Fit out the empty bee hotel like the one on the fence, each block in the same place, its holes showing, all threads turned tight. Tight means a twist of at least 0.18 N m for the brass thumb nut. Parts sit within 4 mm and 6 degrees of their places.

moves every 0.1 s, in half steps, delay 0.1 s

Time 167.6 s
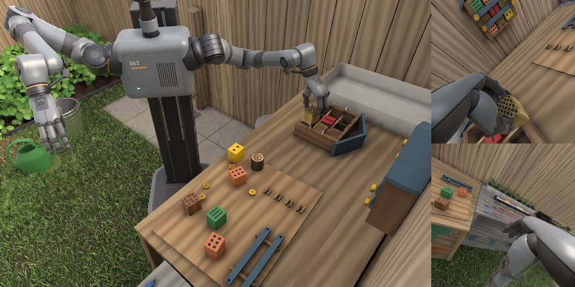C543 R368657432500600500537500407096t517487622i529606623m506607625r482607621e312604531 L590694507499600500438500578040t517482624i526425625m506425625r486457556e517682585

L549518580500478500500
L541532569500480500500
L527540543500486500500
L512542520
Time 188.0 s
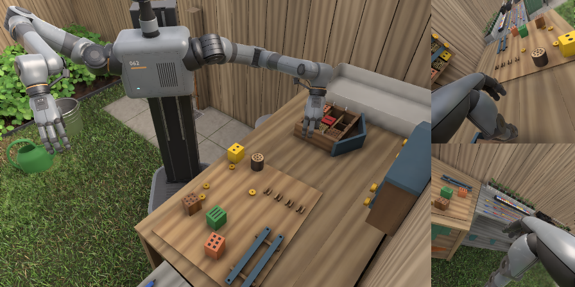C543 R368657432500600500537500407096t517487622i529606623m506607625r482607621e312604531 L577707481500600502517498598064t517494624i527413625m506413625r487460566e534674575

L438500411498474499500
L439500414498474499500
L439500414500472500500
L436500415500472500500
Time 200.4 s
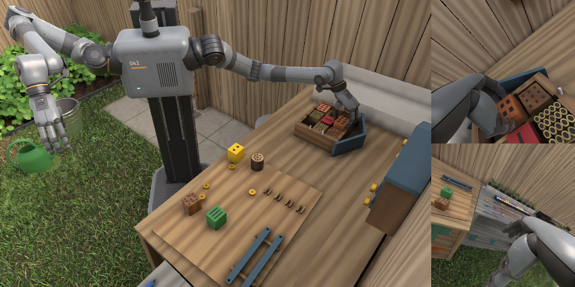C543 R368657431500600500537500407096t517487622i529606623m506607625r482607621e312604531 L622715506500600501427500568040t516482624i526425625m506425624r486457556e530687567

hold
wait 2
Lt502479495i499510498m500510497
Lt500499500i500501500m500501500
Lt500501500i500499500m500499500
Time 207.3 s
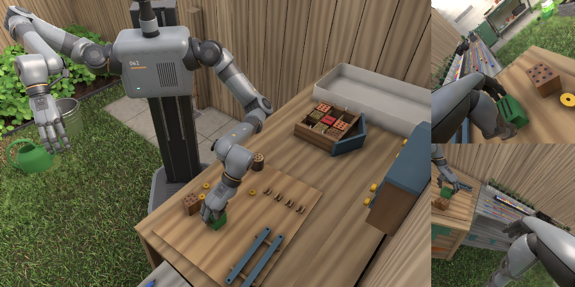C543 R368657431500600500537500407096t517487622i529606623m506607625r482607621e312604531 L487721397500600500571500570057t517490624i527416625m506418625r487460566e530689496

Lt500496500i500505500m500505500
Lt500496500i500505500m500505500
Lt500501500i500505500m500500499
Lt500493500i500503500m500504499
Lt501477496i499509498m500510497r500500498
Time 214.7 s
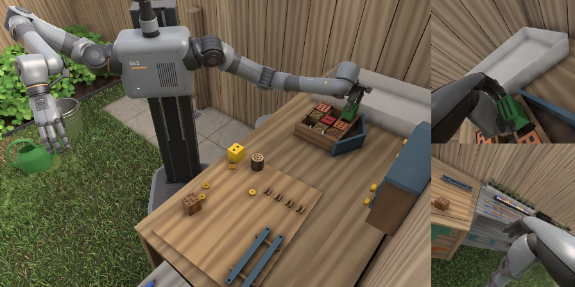C543 R368657431500600500537500407096t517487622i529606623m506607625r482607621e312604531 L632704519500600500433500426047t517486624i526422625m506422624r486457556e542684546

L498510499
L500510500
L500510500
L500510500
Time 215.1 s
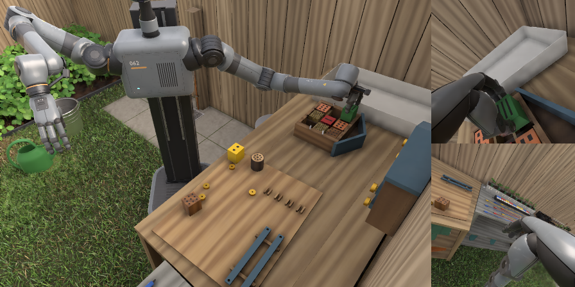C543 R368657432500600500537500407096t517487622i529606623m506607625r482607621e312604531 L632707519500600500432500427047t517486624i526422625m506422624r486457556e541685546

L500510500
L498510499
L498510499
L500510500
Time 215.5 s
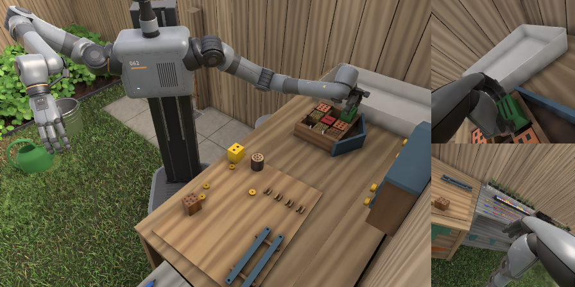C543 R368657431500600500537500407096t517487622i529606623m506607625r482607621e312604531 L632709518500600500432500427047t517486624i526422625m506422624r486457556e541686546

L500510500
L500510500
L500510500
L499510502
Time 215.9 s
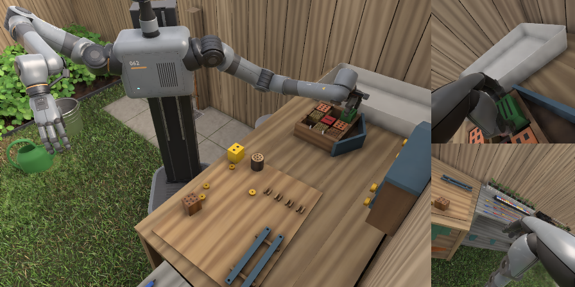C543 R368657431500600500537500407096t517487622i529606623m506607625r482607621e312604531 L632712518500600500432500427047t517486624i526422625m506422624r486457556e540687546

L499510502
L500510500
L500510500
L500510500
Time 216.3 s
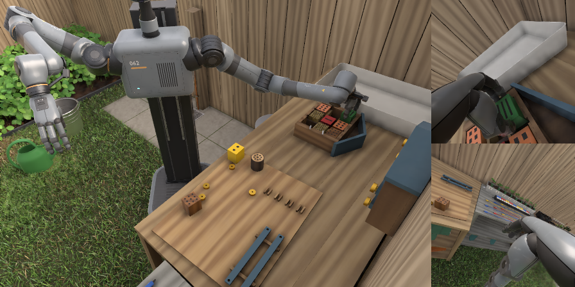C543 R368657431500600500537500407096t517487622i529606623m506607625r482607621e312604531 L632714519500600500432500427047t517486624i526422625m506422624r486457556e540687546

L500510500
L500508500
hold
hold
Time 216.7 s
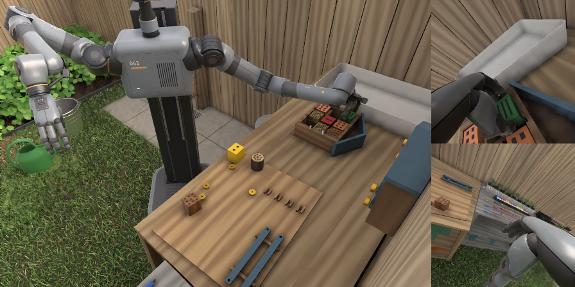C543 R368657431500600500537500407096t517487622i529606623m506607625r482607621e312604531 L632716519500600500432500427047t517486624i526422625m506422624r486457556e539688546

hold
L500500500t502479496i499511498m500510498
Lt501500500i500501500m500501500
Lt500501500i500499500m500499500
Lt500501500i500498500m500498500
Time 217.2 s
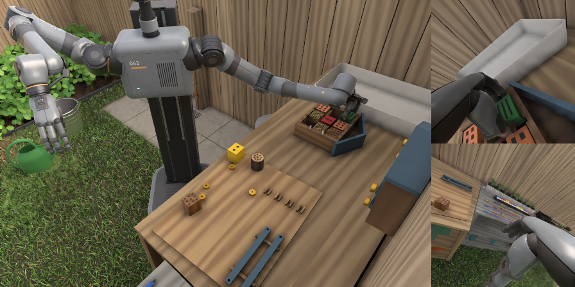C543 R368657431500600500537500407096t517487622i529606623m506607625r482607621e312604531 L632716519500600500432500427051t517489624i526421625m506421625r486457556e539688546

Lt500501500i500498500m500498500
Lt500501500i500497500m500497500
Lt500507500i501492500m500492500r500502504
Lt500506500m500493500r500503506
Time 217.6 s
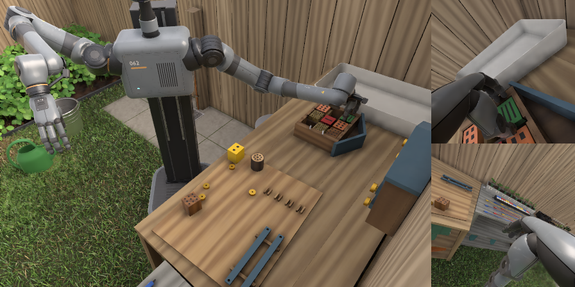C543 R368657431500600500537500407096t517487622i529606623m506607625r482607621e312604531 L632716519500600500432500427055t517490624i527418625m506418625r486457556e539688546

Lt500503500i500497500m500496500r500502508
hold
Lr500500504
L500498500t500499500
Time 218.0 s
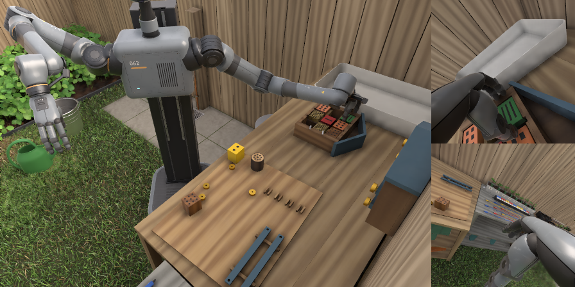C543 R368657431500600500537500407096t517487622i529606623m506607625r482607621e312604531 L632716519500600500432500427065t517494624i527413625m506413625r487460565e539688546

L498492499500502500500r500500502
L496480495500508500500
L489470487500516500500
L477462475500524500500
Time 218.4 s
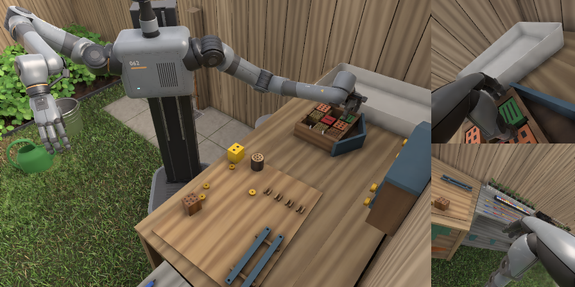C543 R368657431500600500537500407096t517487622i529606623m506607625r482607621e312604531 L631712517500600500428500431064t517494624i527413625m506413625r487460567e539688547

L465468459499530502500e494502520
L455478445499536502500
L450490436500538500500
L448496432500538500500
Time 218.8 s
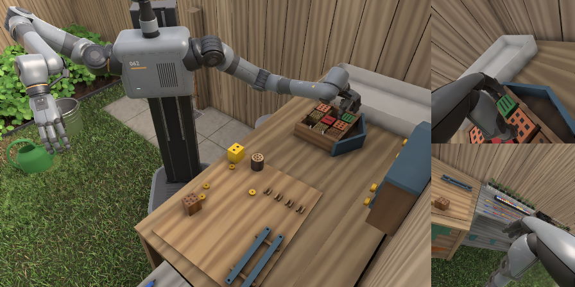C543 R368657432500600500537500407096t517487622i529606623m506607625r482607621e312604531 L622707506500600500413500451064t517494624i527413625m506413625r487460567e537689550

L447500434500538500500
L447500434500538500500
L448500435499536502500e493504505
L448500435499536502500
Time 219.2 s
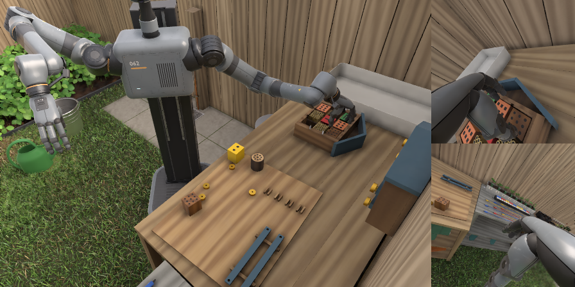C543 R368657431500600500537500407096t517487622i529606623m506607625r482607621e312604531 L611707491500600500403500478064t517494624i527413625m506413625r487460567e534691551

L448500435500538500500
L447502434499538502500
L448500435499536502500
L448500436500536500500
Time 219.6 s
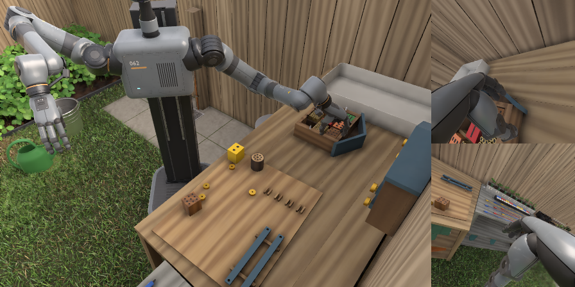C543 R368657432500600500537500407096t517487622i529606623m506607625r482607621e312604531 L600707477499600500400499505064t517494624i527413625m506413625r487460567e534692551

L446498435500538500500e505498496
L443498436499538502500e506496497
L443500441499538502500
L442500443498538499500
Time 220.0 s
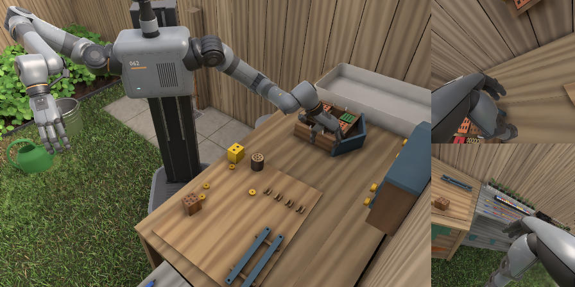C543 R368657432500600500537500407096t517487622i529606623m506607625r482607621e312604531 L588707463499600501406499533064t517494624i527413625m506413625r487460567e535692549

L439500443498538499500
L436500446499536502500
L433498447499538502500
L433500451500538500500
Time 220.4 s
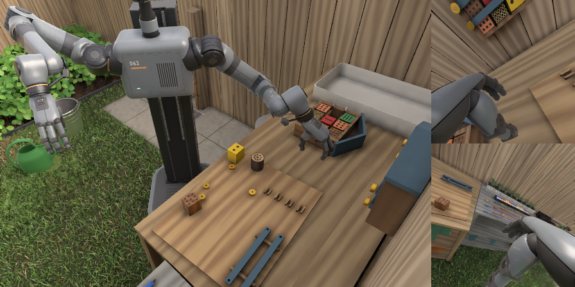C543 R368657431500600500537500407096t517487622i529606623m506607625r482607621e312604531 L575707450500600500419500558064t517494624i527413625m506413625r487460567e536692546

L432500453500538500500
L429500454499538502500
L427500457499536502500e509494487
L427500462500536500500
